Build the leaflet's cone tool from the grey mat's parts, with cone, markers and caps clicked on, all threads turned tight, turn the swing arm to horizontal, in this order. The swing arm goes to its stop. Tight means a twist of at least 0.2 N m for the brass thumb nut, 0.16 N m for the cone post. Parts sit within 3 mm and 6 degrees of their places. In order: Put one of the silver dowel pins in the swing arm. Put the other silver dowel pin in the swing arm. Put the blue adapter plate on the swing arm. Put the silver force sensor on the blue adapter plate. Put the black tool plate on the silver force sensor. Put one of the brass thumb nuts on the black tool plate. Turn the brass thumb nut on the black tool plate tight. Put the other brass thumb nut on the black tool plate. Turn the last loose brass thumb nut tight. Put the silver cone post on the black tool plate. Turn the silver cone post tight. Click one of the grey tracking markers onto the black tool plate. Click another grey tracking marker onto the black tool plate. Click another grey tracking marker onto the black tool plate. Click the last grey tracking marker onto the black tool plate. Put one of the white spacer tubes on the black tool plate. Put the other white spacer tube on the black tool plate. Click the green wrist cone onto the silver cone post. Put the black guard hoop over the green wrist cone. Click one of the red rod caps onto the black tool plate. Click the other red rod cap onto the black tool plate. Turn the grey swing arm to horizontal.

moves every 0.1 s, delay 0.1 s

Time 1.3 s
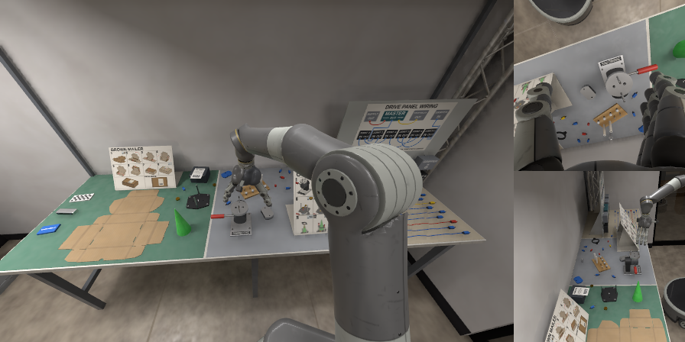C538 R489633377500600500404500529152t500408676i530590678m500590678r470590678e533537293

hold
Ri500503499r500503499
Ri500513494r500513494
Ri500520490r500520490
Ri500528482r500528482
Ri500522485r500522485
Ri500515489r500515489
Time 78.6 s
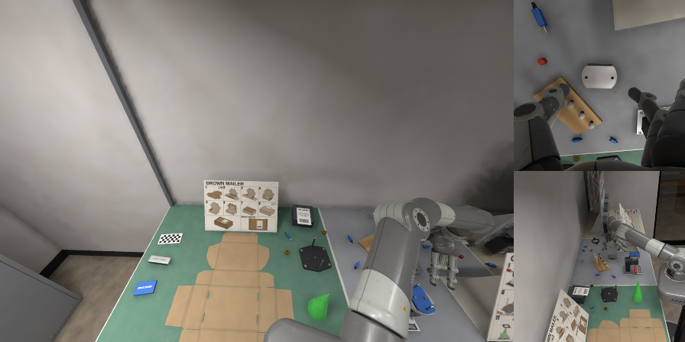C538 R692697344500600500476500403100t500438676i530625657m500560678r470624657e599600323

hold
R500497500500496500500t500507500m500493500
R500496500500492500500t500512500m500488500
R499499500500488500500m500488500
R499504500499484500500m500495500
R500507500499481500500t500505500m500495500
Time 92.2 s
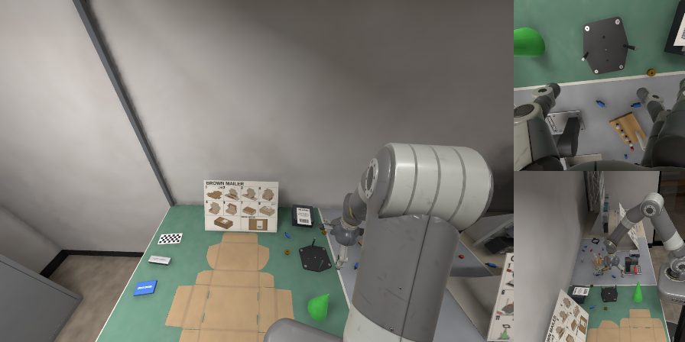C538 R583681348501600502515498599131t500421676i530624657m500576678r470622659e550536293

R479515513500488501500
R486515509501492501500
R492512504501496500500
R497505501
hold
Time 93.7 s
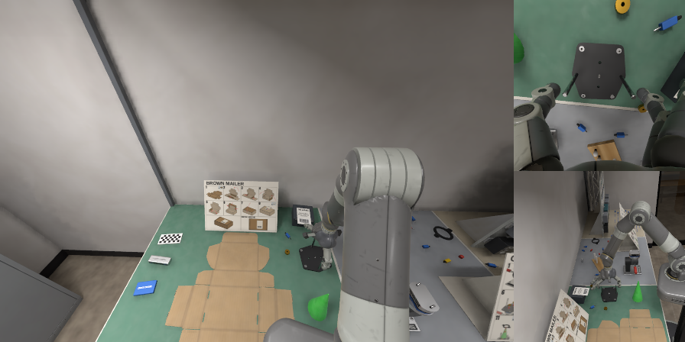C538 R573700354500600502496498600131t500421676i530624657m500576678r470625657e550546307

R500503500
hold
R500500500
Rt500504500m500496500
Rt500512500m500489500
Rt500507501i500498502m500489502r500498502
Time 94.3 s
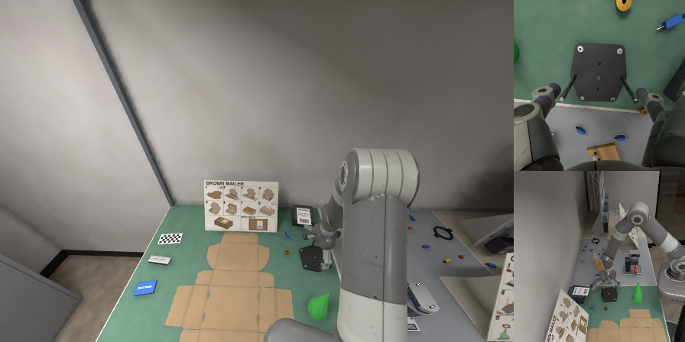C538 R573702354500600502496498600128t500423676i530624657m500574678r470625657e551547309

Rt500501500i500501500m500498500r500501500
Rt500501500m500499500
Rt500508501i500497503m500480500r500497502
Rt500521501i500494505m500462498r500494505
Rt500528501i500491507m500452495r500491507
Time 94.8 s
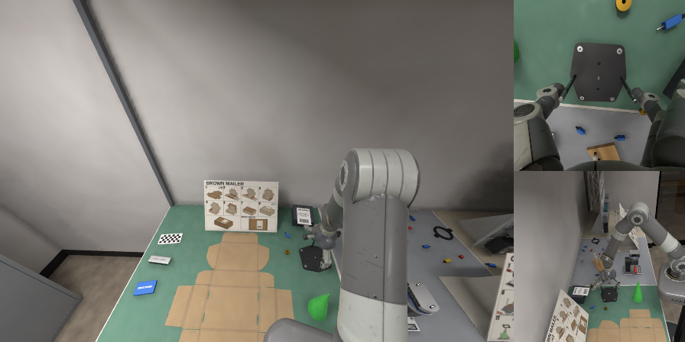C538 R573702354500600502496498600113t500429677i530623659m500565678r470621660e551547309

Rt500526501i500491507m500458496r500493505
Rt500526500i500493505r500495504
Rt500524500i500497502m500463496r500498501
Rt500521501m500466498
Rt500518501i500501499m500469498r500500499
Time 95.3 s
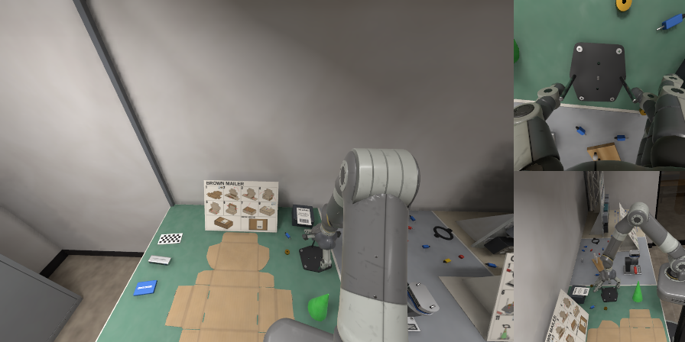C538 R573702354500600502496498600112t500430676i530606671m500565678r470607671e551547309

Rt500515501m500474499
R500497500t500514501m500476499
R500492499500501500500t500513501m500477499r500505497
R501484499t500512501m500478500
R503476497500502500500i500505497m500479500
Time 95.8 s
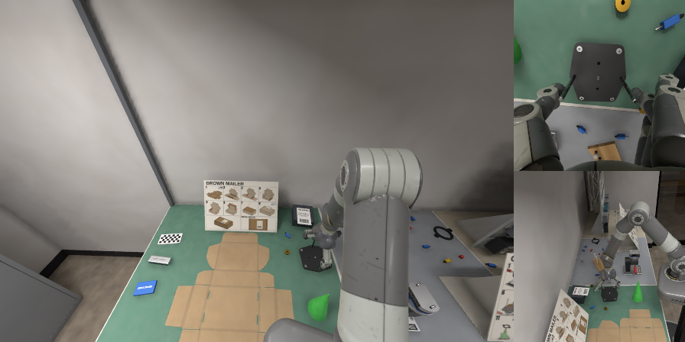C538 R573700354500600502496498600112t500430676i530603673m500565678r470603674e550546307

R506468493500505500500t500518501m500471499
R509463490500507500500t500528501i500505496m500458496r500502498
R514460485499511500500t500532500m500453494r500501499
R518459480499514501500t500533500
R521459478500516500500t500529500i500503498m500457495
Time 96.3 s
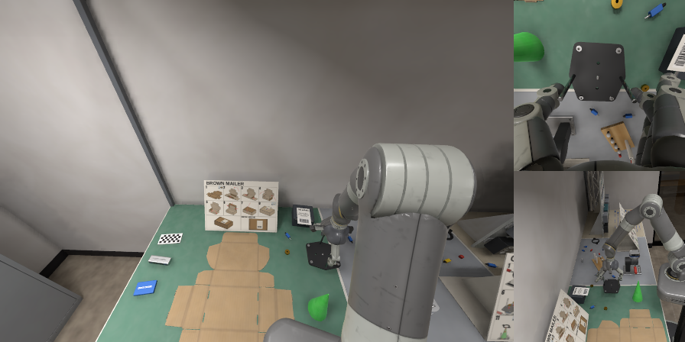C538 R578681348501600502511498599111t500429676i530604673m500564678r470604673e548536293

R523461477500518500500t500524501m500463497
R524463476499519500500t500520501m500468498
R525465476499520500500t500517501m500472499
R527467476499520500500t500515501m500474499
R528469475499520500500t500520501m500469498
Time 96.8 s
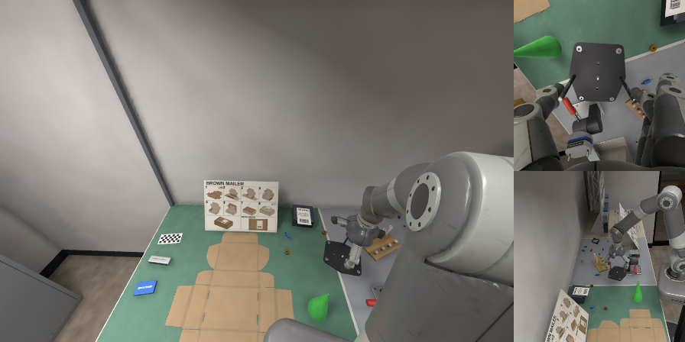C538 R591660335501600503545497589112t500429676i530604673m500564678r470604673e549528272

R530472476499521500500t500524501m500463497
R531475477499522500500m500464497
R533478477499523500500t500522501m500466497
R534481477499522500500t500520501m500468498
R535484476499522500500t500519501m500469498
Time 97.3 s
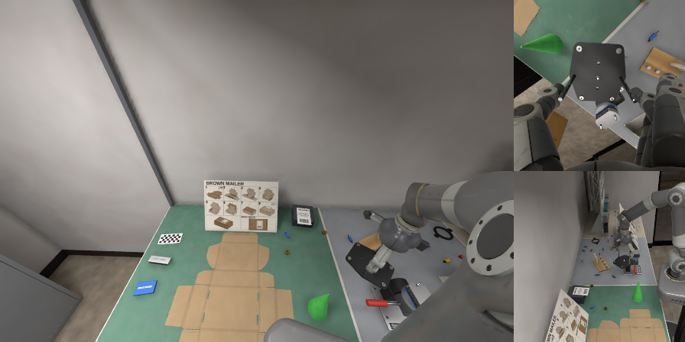C538 R608646322501600502577498564112t500429676i530604673m500564678r470604673e550525259

R535488476499523499500t500518501m500471498
R536492475499523499500m500472499
R536495475500522500500t500517501m500473499
R535497476500521500500t500516501m500474499
R533499477500520500500
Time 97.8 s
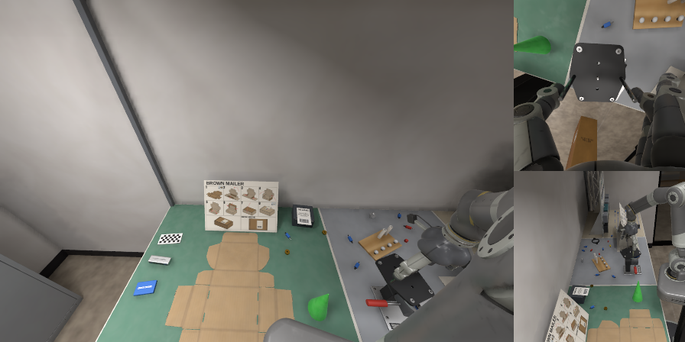C538 R627641308501600501597498525112t500429676i530604673m500564678r470604673e553525259

R529501480499518499500
R525502484499514499500e506504518
R518506489500510499500
R511510493500506499500
R505507496500503500500
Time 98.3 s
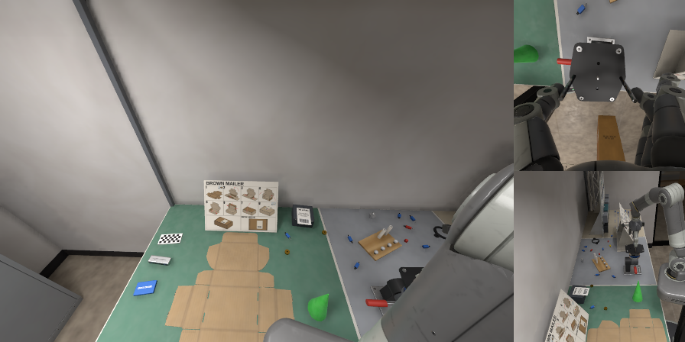C538 R641644299502600500600498497112t500429676i530604673m500564678r470604673e557527268

R501502499500501500500
hold
hold
R500501500500499499500
R501503500
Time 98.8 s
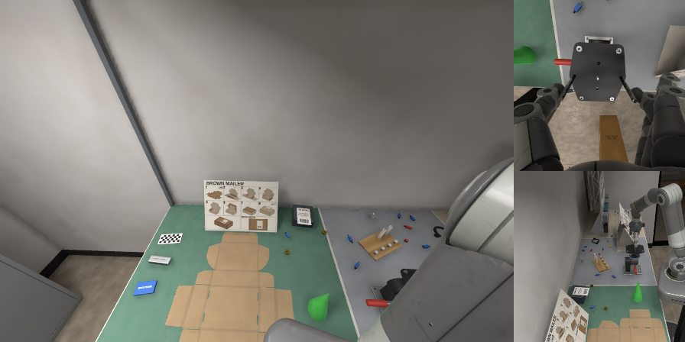C538 R641645298502600500600498496112t500429676i530604673m500564678r470604673e558528270

R501505500
R500506500
R500505500
R500504500
hold
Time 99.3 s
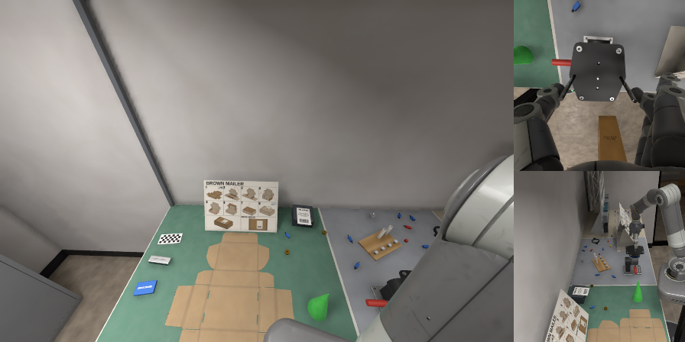C538 R642648298503600500600497496112t500429676i530604673m500564678r470604673e559529271

R500500500
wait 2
R500502500
R500506500
R500507500
R500505500
